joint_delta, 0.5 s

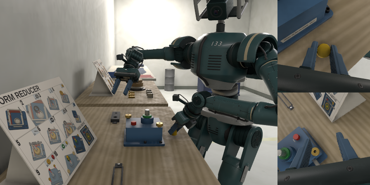R joints 82 65 -84 130 -123 55 43, 471 -166 187, 61 35 -71, 50 -87 0, 51. L joints 45 46 -79 130 -128 53 1, 304 15 29, 11 -62 -78, -98 -18 1, 25. Torso joints 437. Base. Camera 958 761 392, -52 -83 -20, -85 53 1

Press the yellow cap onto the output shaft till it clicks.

R500500500500499500500500 L623455583511605612600475 B500500500
